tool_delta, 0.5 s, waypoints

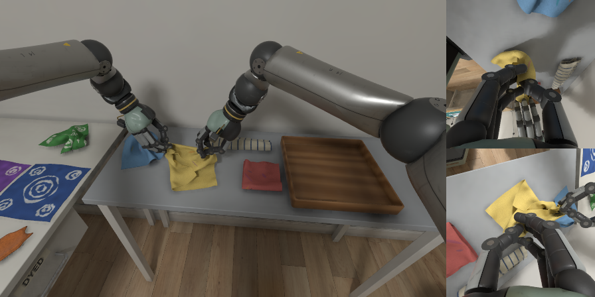R -49 429 487, -49 87 5, -82 -48 31, 0, tips 0 -3 145, 23 -1 144, 0 13 149, -23 -5 143. L -184 438 518, 48 87 -7, 36 -13 92, 0, tips 0 5 145, 23 1 144, 0 -11 150, -23 2 144. Base. Camera 551, 0 66 75, 100 0 0

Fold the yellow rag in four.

R497516434500500530500t500513493i500500500m500485495r500500500 L459505445485506483500t500487493i500500500m500516494r500500500 B500500500
